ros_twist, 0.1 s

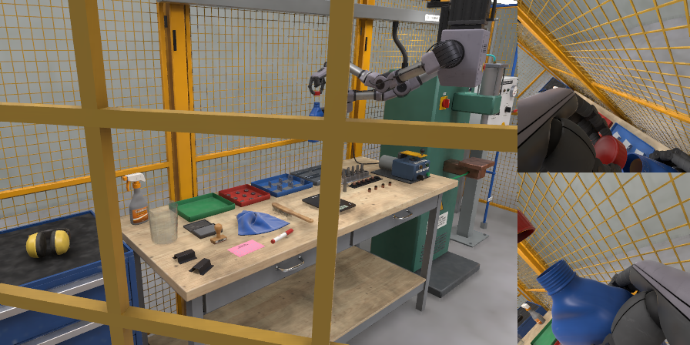R 695 152 351, -3 93 -36, 100 3 0, 51, tips 15 13 124, 23 79 125, 5 79 125, -14 79 121, -34 77 109. L 694 167 502, 0 0 -100, -65 -76 0, 30, tips 15 -23 124, 22 -69 125, 5 -68 125, -12 -43 56, -28 -40 51. Base. Camera -307 2221 731, 54 -79 -30, -83 -56 1

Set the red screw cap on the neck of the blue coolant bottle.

right_twist: {linear: {x: 0.005, y: 0.000, z: 0.001}, angular: {x: 0.00, y: 0.00, z: 0.00}}
right_gripper: {position: 0.036}
right_thumb: {thumb_x: 0.000, thumb_y: 0.000, thumb_z: 0.000}
right_index: {index_x: 0.000, index_y: 0.000, index_z: 0.000}
right_middle: {middle_x: 0.000, middle_y: 0.000, middle_z: 0.000}
right_ring: {ring_x: 0.000, ring_y: 0.000, ring_z: 0.000}
right_little: {little_x: 0.000, little_y: 0.000, little_z: 0.000}
left_twist: {linear: {x: 0.000, y: 0.000, z: 0.000}, angular: {x: 0.00, y: 0.00, z: 0.00}}
left_gripper: {position: 0.016}
left_thumb: {thumb_x: 0.000, thumb_y: 0.000, thumb_z: 0.000}
left_index: {index_x: 0.000, index_y: 0.000, index_z: 0.000}
left_middle: {middle_x: 0.000, middle_y: 0.000, middle_z: 0.000}
left_ring: {ring_x: 0.000, ring_y: 0.000, ring_z: 0.000}
left_little: {little_x: 0.000, little_y: 0.000, little_z: 0.000}
cmd_vel: {linear: {x: 0.000, y: 0.000}, angular: {z: 0.00}}
